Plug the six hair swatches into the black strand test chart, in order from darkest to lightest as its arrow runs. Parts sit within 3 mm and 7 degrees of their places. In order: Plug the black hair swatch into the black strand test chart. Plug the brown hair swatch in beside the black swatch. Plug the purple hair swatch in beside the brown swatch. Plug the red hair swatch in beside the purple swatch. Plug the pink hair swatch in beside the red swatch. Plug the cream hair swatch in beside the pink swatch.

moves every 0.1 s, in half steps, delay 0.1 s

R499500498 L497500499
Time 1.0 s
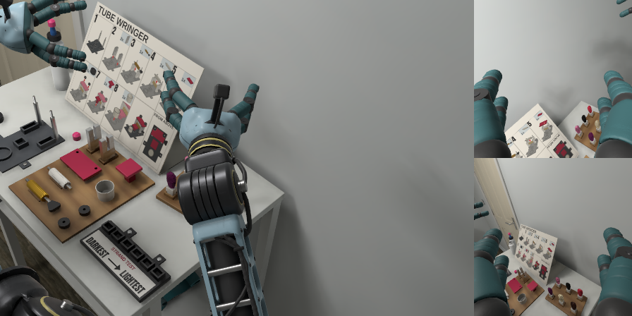C543 R498620412495507600599513504112t519434631i519566631m481566631r481434631e516666301 L438624458598507519514542410112t519566631i519434631m481434631r481566631e319661445

B500499495
B501495482
R499498496 L501498496 B502489465
B502485451
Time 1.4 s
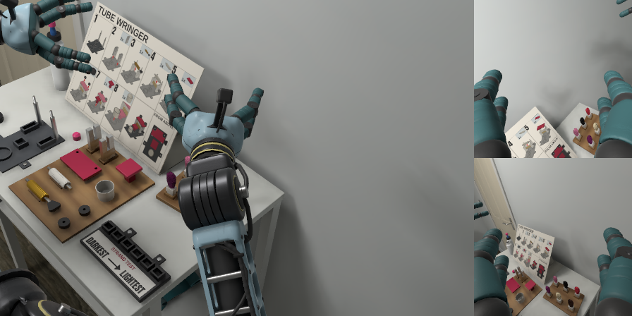C543 R501620408499507600599513500112t519434631i519566631m481566631r481434631e516666298 L442625457599507515511542410112t519566631i519434631m481434631r481566631e322661446

B502482440
B502480435
B502480436
B502483442
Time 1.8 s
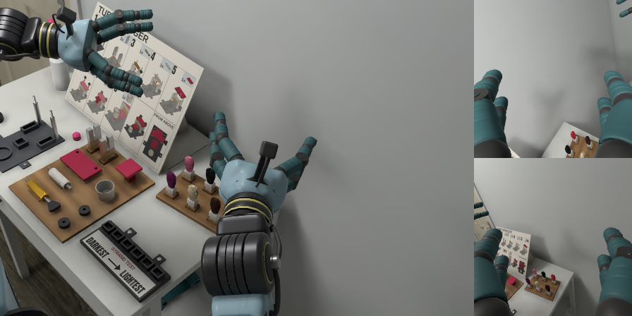C543 R520621383517507598597513482112t519434631i519566631m481566631r481434631e514666274 L471625441600507497494542410112t519566631i519434631m481434631r481566631e348661454

B502486452
B501490467
B500495484
hold
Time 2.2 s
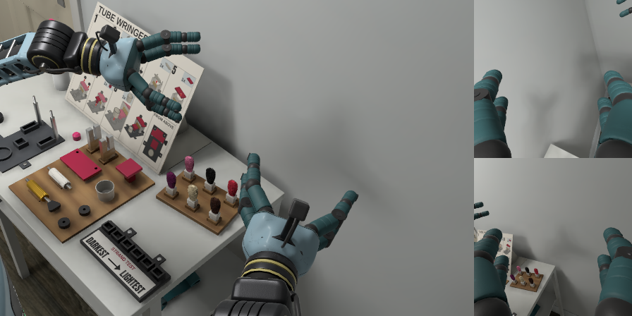C543 R529621363529507595594514470112t519434631i519566631m481566631r481434631e508666254 L488624427599507485483542411112t519566631i519434631m481434631r481566631e370661456

hold
hold
hold
hold
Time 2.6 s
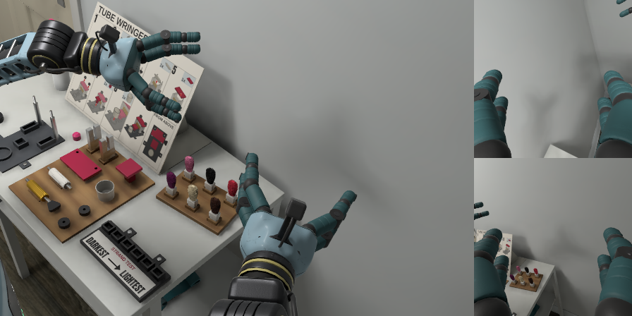C543 R528620364530507595594513470112t519434631i519566631m481566631r481434631e508666253 L487625428599507484483542411112t519566631i519434631m481434631r481566631e371661456

hold
hold
hold
hold
